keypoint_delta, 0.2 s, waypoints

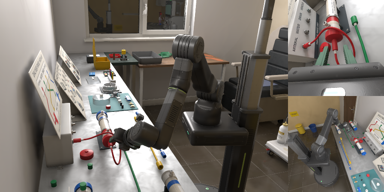R -102 564 921, -51 56 65, 83 52 20, 38. Base. Camera 663, 1 36 93, 100 -3 0

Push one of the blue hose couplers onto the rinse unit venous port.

R502486527521512513521516489 B500500500
